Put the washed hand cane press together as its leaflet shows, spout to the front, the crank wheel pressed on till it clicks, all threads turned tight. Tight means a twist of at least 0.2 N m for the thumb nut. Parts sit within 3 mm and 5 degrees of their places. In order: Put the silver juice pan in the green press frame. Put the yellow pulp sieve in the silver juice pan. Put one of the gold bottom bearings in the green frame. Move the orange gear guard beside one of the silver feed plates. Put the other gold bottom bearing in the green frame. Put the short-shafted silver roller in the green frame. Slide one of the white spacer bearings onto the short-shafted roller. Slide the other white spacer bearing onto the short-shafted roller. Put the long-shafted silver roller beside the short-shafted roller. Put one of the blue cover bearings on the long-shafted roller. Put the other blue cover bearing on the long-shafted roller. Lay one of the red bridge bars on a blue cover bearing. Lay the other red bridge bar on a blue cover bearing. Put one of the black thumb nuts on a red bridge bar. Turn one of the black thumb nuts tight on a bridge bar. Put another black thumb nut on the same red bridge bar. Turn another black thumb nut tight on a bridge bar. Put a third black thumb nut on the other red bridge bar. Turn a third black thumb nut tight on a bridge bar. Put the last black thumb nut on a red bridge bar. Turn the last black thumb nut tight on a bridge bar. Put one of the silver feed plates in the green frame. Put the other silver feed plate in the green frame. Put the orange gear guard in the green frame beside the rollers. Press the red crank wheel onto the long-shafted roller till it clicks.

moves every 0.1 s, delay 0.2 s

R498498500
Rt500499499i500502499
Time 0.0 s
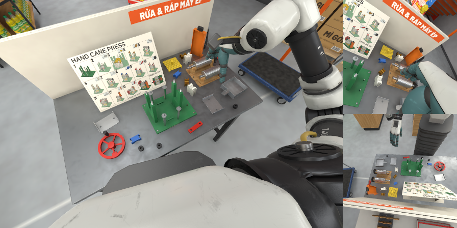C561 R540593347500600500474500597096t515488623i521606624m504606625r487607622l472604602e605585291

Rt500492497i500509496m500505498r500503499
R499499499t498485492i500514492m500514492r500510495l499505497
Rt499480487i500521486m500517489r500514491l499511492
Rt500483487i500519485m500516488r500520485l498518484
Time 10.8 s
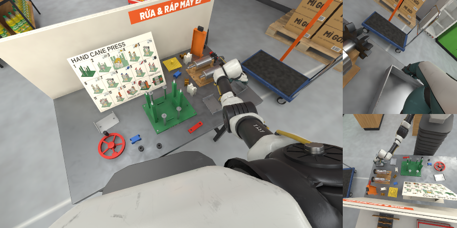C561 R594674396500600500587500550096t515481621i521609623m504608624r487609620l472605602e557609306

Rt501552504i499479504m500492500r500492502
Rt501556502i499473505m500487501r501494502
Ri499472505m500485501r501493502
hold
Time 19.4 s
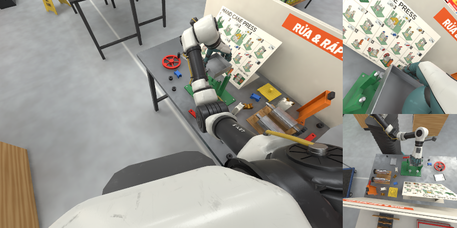C561 R553628391500600498587501550096t515485622i521608623m504608624r487609620l472602603e535609306

R499512499
hold
hold
hold
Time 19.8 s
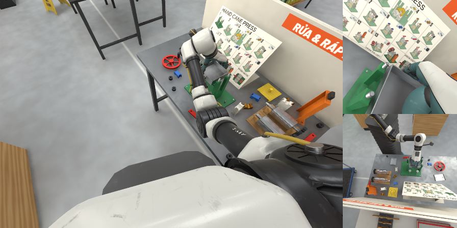C561 R553637391499600498587502550096t515485622i521607623m504608624r487609621l472602603e536612303

R500503498
R501510498500501499500
R500515499
R499517499
R499521499
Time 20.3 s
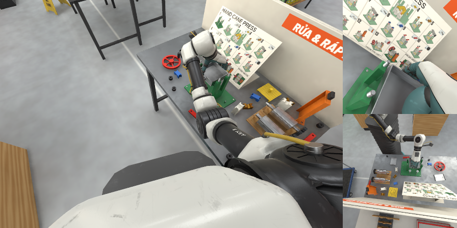C561 R553640391500600498587501549096t515485622i521607623m504608624r487609621l472602603e536613302

R499525498
R499526498
R499525499
R500525499
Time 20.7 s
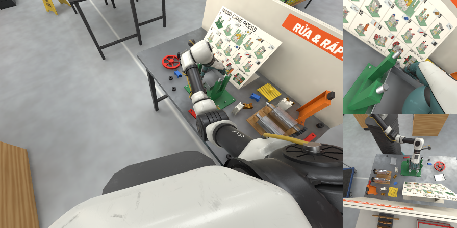C561 R553650391500600498587501549096t515485622i521607623m504608624r487609621l472602603e536614300

R500525498
R499521499
R499517499
R499513499
